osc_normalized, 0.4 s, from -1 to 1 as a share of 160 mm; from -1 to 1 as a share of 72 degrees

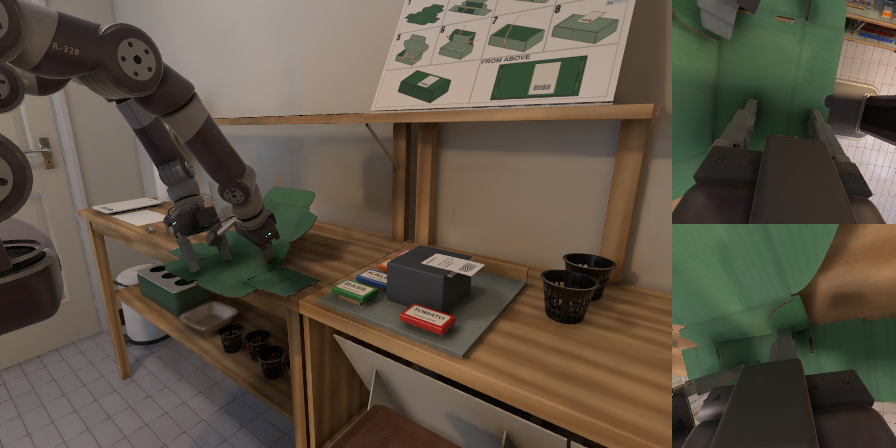R 542 -85 828, 46 27 -85, 1 -95 -30, 0. L 455 12 818, 1 -43 -90, -100 1 -2, 74. Base. Camera 10 -759 1134, 73 63 -27, 64 -76 -3

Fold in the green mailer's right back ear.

[-0.330, -0.032, 0.168, 0.020, -0.027, -0.008, 1.00, 0.000, 0.002, 0.000, 0.000, 0.000, 0.000, -0.60, 0.000, 0.000, 0.000]
